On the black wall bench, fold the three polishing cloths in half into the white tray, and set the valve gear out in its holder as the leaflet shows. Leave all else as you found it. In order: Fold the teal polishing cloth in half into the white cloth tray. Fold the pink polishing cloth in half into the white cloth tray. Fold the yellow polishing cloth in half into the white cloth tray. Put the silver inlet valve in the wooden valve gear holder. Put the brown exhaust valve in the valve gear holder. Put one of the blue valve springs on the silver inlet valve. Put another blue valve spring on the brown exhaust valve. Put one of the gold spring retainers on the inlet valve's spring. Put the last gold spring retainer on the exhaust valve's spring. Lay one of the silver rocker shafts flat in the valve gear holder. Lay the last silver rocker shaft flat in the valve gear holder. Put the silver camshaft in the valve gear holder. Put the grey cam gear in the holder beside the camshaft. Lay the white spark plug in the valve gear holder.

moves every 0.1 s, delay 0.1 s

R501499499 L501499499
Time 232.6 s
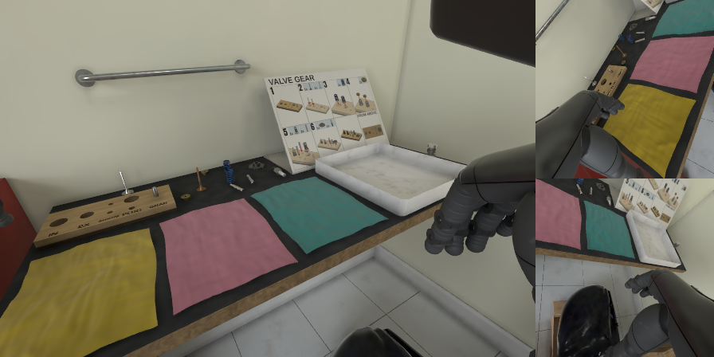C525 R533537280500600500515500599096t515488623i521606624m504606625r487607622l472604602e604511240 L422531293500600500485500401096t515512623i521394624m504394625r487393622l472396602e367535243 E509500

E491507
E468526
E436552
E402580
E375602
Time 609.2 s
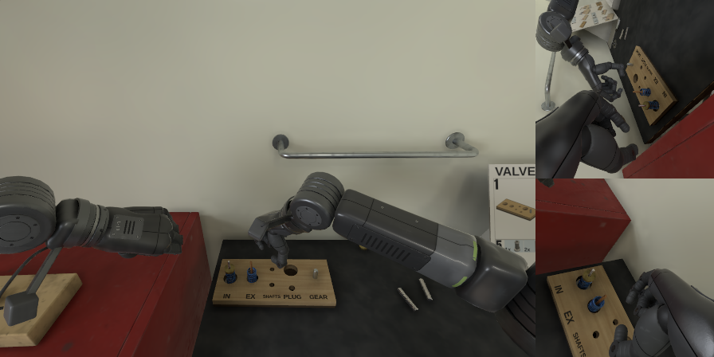C529 R499602351495600497446500584019t516523606i517571608m506544574r490540566l478539559e582566291 L449583337497582557400500495009t515470624i515436626m507456574r490460566l479461560e367559264 E509520

R528501501500517502500
R524502502500516502500
R521502503500516502500
R521503503500516502500
R520503503501516502500
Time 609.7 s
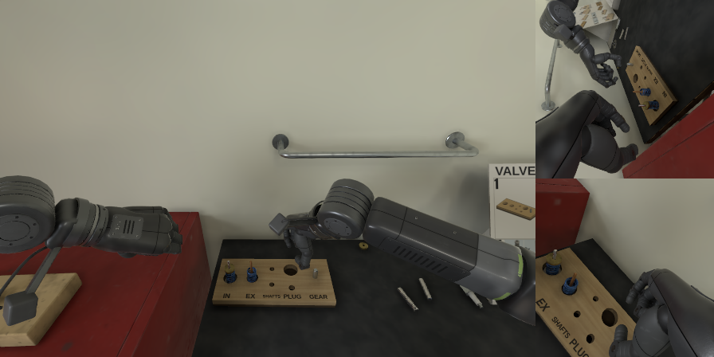C529 R513603352490600499471499596019t516523606i517571608m506544574r490540566l478539559e591567287 L449583337497582557400500495009t515470624i515436626m507456574r490460566l479461560e367559264 E509520

R520503503501516503500
R520503503501516503500
R521503503501516502500e507500496
R520503503501516502500
R520502503501517502500
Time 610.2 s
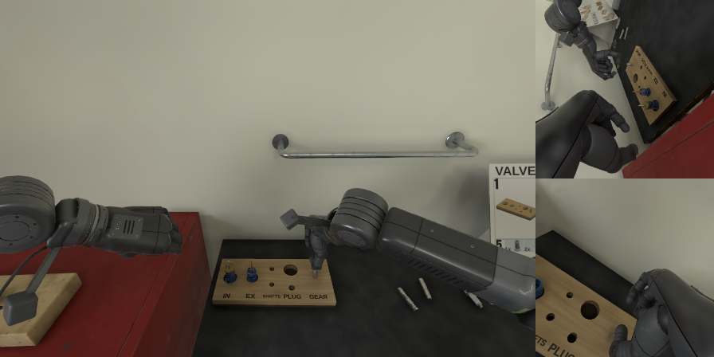C529 R522605354486599503499497600019t516523606i517571608m506544574r490540566l478539559e596569284 L449583337497582557400500495009t515470624i515436626m507456574r490460566l479461560e367559264 E509520

R520503503500517503500
R520502503500516502500
R520503503501516502500
R520503503501516502500
R520504502501517503500
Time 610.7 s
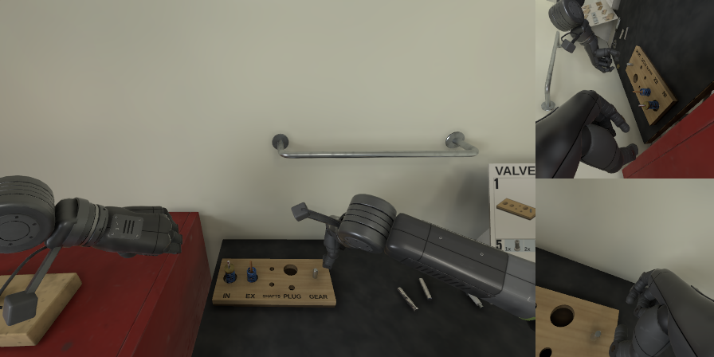C529 R532606356484598509527496596019t516523606i517571608m506544574r490540566l478539559e598570282 L449583337497582557400500495009t515470624i515436626m507456574r490460566l479461560e367558264 E509520

R520503503500516503500
R520503503501516502500
R520502503501516502500e501500499
R520503503501517502500e501500500
R520502503500517502500
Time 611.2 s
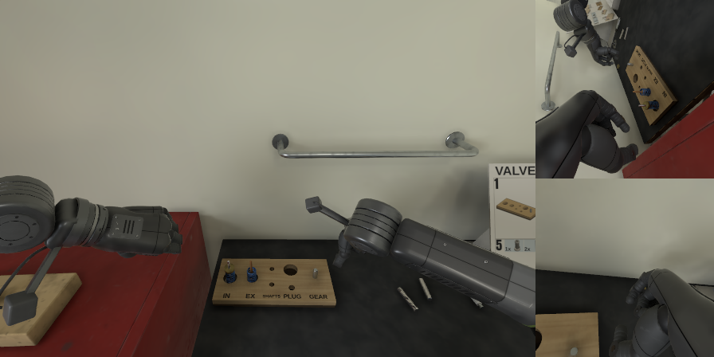C529 R541609358483597515553497585019t516523606i517571608m506544574r490540566l478539559e599572281 L449583337497582557400500495009t515470624i515436626m507456574r490460566l479461560e367559264 E509520

R520504503500516502500
R520502503501516503500
R520503503501516503500
R520503504501516502500
R519506508501515502500
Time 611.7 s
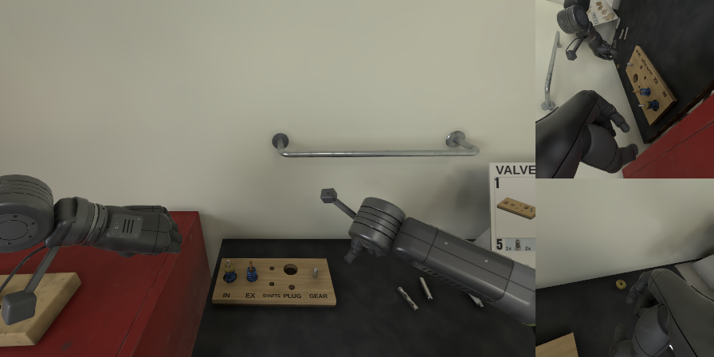C529 R551610360483596520575499566019t516523606i517571608m506544574r490540566l478539559e599573280 L449582337497582557400500495009t515470624i515436626m507456574r490460566l479461560e367558264 E509520

R518509516501514501500
R517513523501513501500e486502508
R516516528501512501500e481502511
R514515528502510501500e480503511
R511512523502508500500e482503509
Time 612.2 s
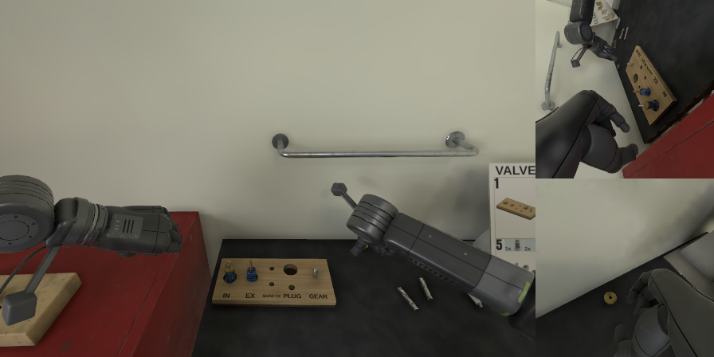C529 R560616369486596525588500547019t516523606i517571608m506544574r490540566l478539559e594575283 L449582337497582557400500495009t515470624i515436626m507456574r490460566l479461560e367558264 E509520

R508507514501505500500
R504502506
hold
hold
hold
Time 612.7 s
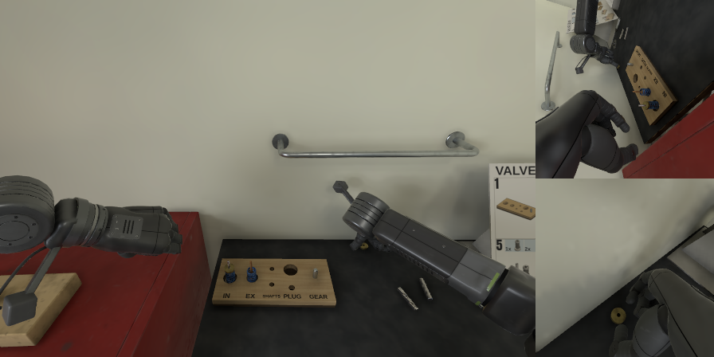C529 R563620376488595527592500540019t516523606i517571608m506544574r490540566l478539559e589576286 L449583337497582557400500495009t515470624i515436626m507456574r490460566l479461560e367558264 E509520

hold
R501501499
R501502500
R501504501501501500500
R501504502
R501505501
R501504501
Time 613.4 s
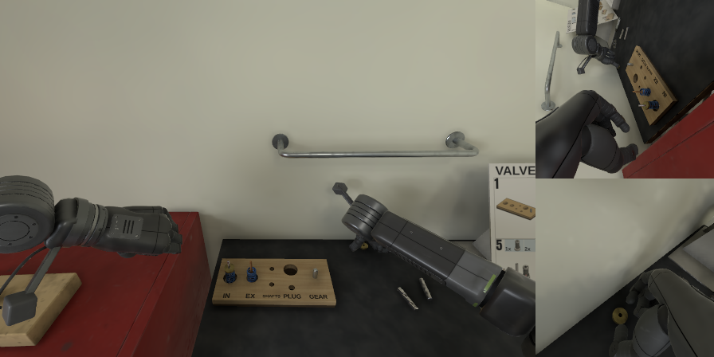C529 R563621377488595528592500539019t516523606i517571608m506544574r490540566l478539559e589577286 L449583337497582557400500495009t515470624i515436626m507456574r490460566l479461560e367558264 E509520

R501505501
R501504501
R501504501
hold
hold
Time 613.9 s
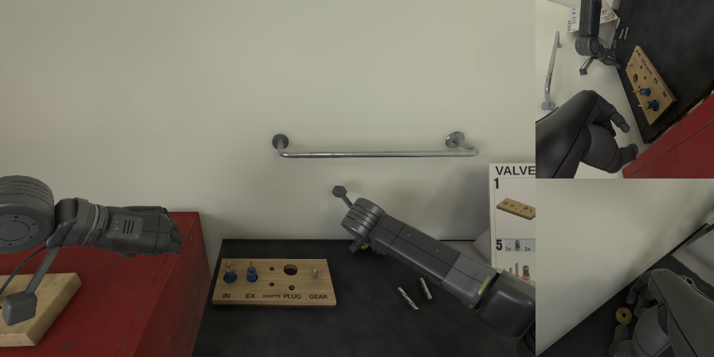C529 R564624378488595528592500539019t516523606i517571608m506544574r490540566l478539559e588578286 L449583337497582557400500495009t515470624i515436626m507456574r490460566l479461560e367558264 E509520

R500499499
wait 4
R501500499
hold
R501501499
hold
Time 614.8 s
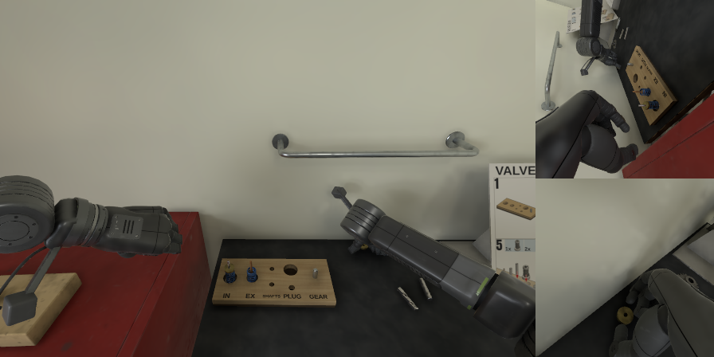C529 R564625378488595528592500539019t516523606i517571608m506544574r490540566l478539559e587578286 L449583337497582557400500495009t515470624i515436626m507456574r490460566l479461560e367558264 E509520

R501501499
hold
R501501499
hold
R500500499
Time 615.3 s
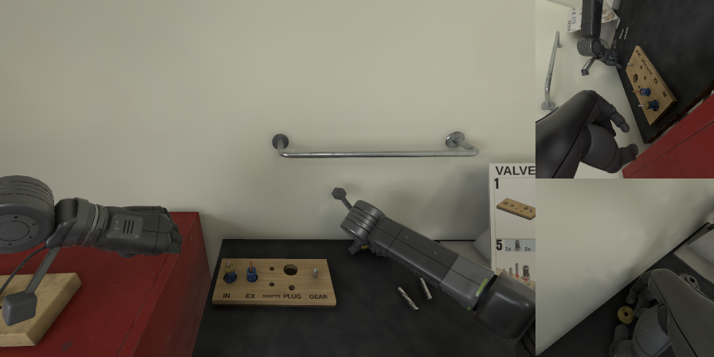C529 R564625378488595528592500539019t517523606i517571608m506544574r490540566l478539559e587579286 L449583337497582557400500495009t515470624i515436626m507456574r490460566l479461560e367558264 E509520

hold
R501501499
Rt501499501
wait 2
Rt500503501i500497500
Rt500504500i500495500
R500500499
Rt501504500i501495500
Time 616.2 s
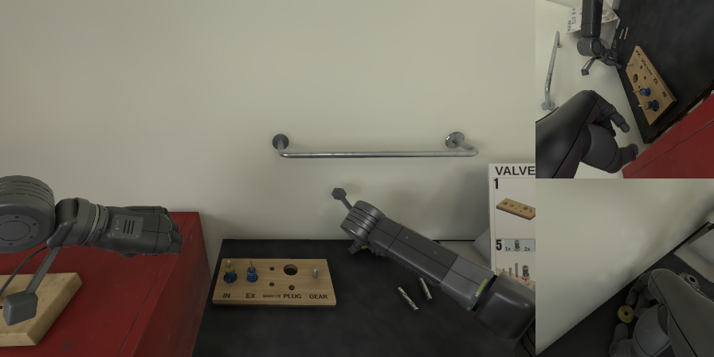C529 R563625378488595528592500539016t517525606i517567607m506544574r490540566l478539559e587579287 L449583337497582557400500495009t515470624i515436626m507456574r490460566l479461560e367559264 E509520

Ri501495500
Ri501495500
Rt500503500i500495500
Rt499500500i500499500
Rt500502499i500498498m500500498r500500498l501500499
R502500499t500503499m500500497r500500497l501500497
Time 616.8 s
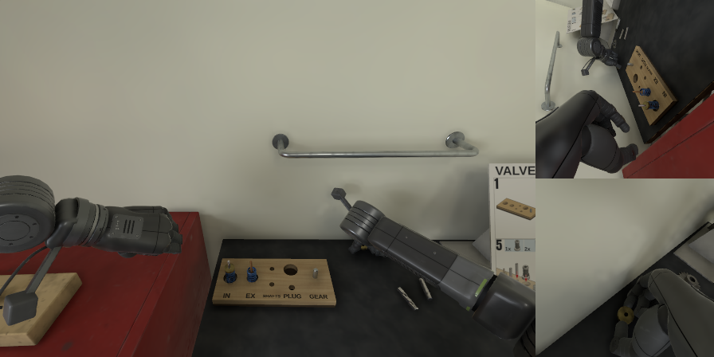C529 R563625378488595528592500539011t517527606i518562608m506544574r490540566l478539559e587579287 L449583337497582557400500495009t515470624i515436626m507456574r490460566l479461560e367558264 E509520

Rt500504499i500496498m500500497
Ri501496499m500500497r500500497l500500497
Rm500500497r500500497
Rm500500497l500500498
Rm500500497r500500497l501501498
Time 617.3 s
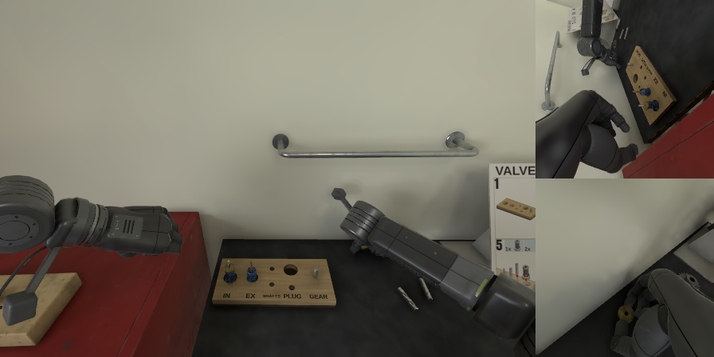C529 R563625378488595528592500539009t518529606i518563608m506544569r490540562l479540556e587579286 L449583337497582557400500495009t515470624i515436626m507456574r490460566l479461560e367558264 E509520

hold
Rm500500497r500501498l500501498
hold
hold
R501498499m500501499r500501499
R501497499
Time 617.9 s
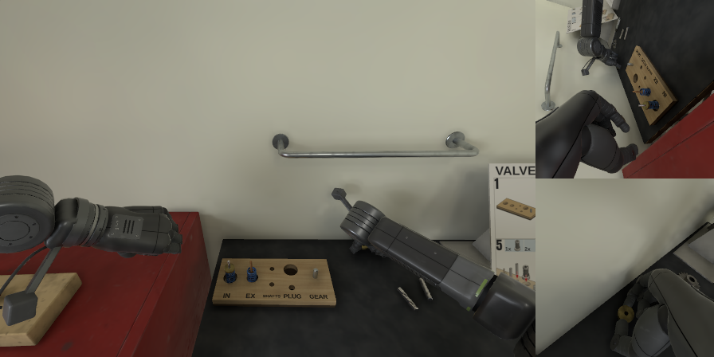C529 R564625378488595528592500539009t518530606i518563608m506544565r490541558l478541553e587579286 L449583337497582557400500495009t515470624i515436626m507456574r490460566l479461560e367558264 E509520

R501496496t499501499r500501499
R500495492t499500500i500497499m500500502r500500501
R500496487l500500501
R500496485t500500499i500496498m500499503r500500502l500500502
R500495484
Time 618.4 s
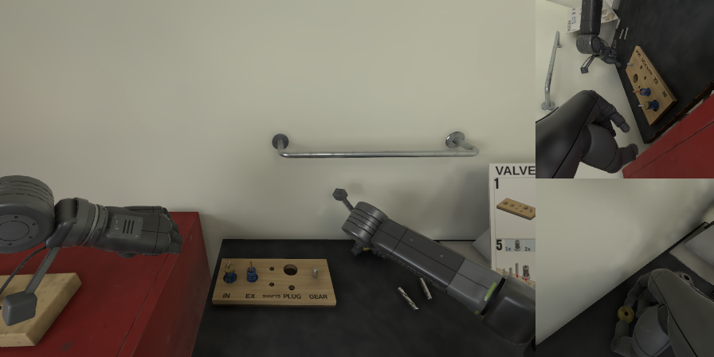C529 R564624375489595528592500539010t517529607i518563608m506545566r490542559l478541553e589579285 L449583337497582557400500495009t515470624i515436626m507456574r490460566l479461560e367558264 E509520

R500494485
R501492486
R500490488
R500489491
R500490493
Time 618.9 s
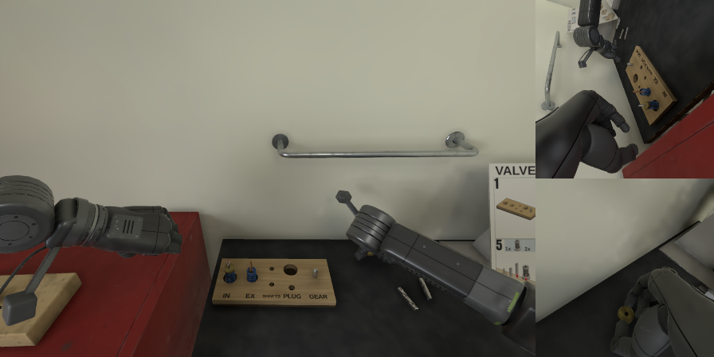C529 R563621368488595528592500539010t517528606i518562608m506544567r490542560l478541554e594579282 L449583337497582557400500495009t515470624i515436626m507456574r490460566l479461560e367558264 E509520

R501493496
R501496498
hold
hold
R497497496500498500500
R493494493500495500500
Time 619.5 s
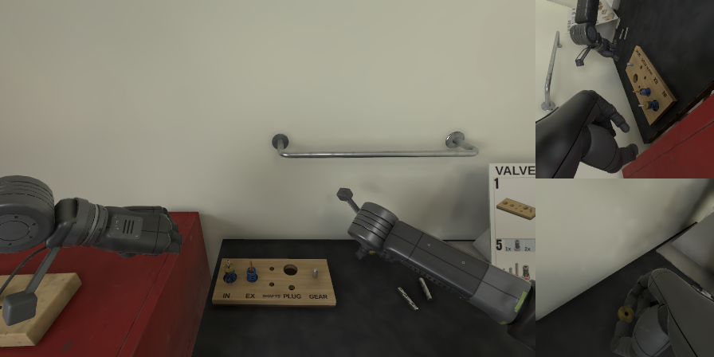C529 R563619367488595528592500539010t517528606i518562608m506544567r490542560l478541554e595578282 L449583337497582557400500495009t515470624i515436626m507456574r490460566l479461560e367558264 E509520

R489490489500491500500
R485487486500488501500e510493496
R483486485500486501500
R483486485499486500500
R483486485499486500500
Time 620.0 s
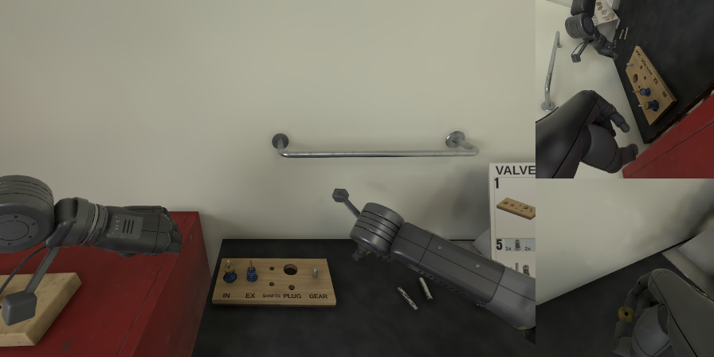C529 R557614362484595526585500553010t517528606i518562608m506544567r490542560l478541554e599576280 L449582337497582557400500495009t515470624i515436626m507456574r490460566l479461560e367558264 E509520

R483486485500486500500
R483487486500487501500
R483488488500487501500
R483490490500486500500
R484492492500486500500
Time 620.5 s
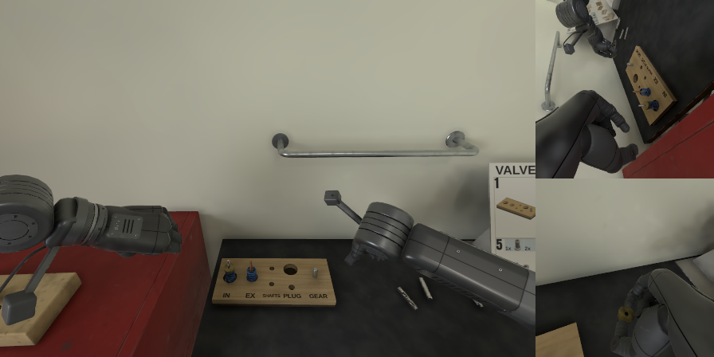C529 R548608356478595521571500571010t517528606i518562608m506544567r490542560l478541554e602574278 L449582337497582557400500495009t515470624i515436626m507456574r490460566l479461560e367558264 E509520

R485494494500486500500
R485496496500486501500
R485497497500486500500e501496500
R485498498500486500500
R485497498500486500500
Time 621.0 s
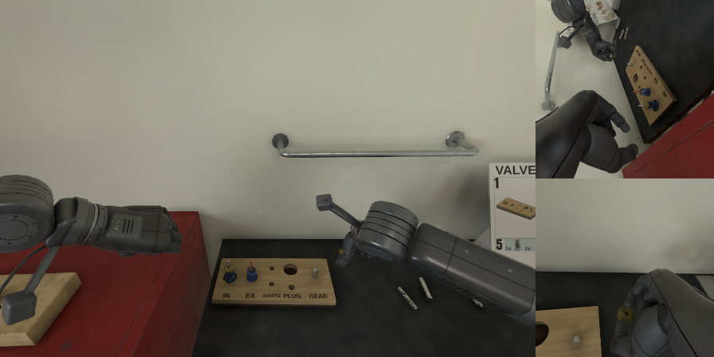C529 R540606353474595515552500586010t517528606i518562608m506544567r490542560l478541554e603573278 L449582337497582557400500495009t515470624i515436626m507456574r490460566l479461560e367558264 E509520

R485498498500486501500
R485498498500486501500
R486498499500486501500
R485497499500486500500
R485497498500486500500
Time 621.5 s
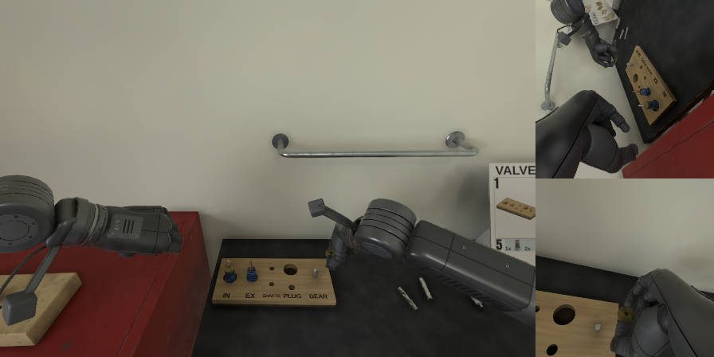C529 R532606353471595508530501596010t517528606i518562608m506544567r490542560l478541554e602573279 L449582337497582557400500495009t515470624i515436626m507456574r490460566l479461560e367558264 E509520

R485497498501486500500
R486498498501486500500
R485498498500486501500
R485497498500486501500e495496504
R485497498500486500500
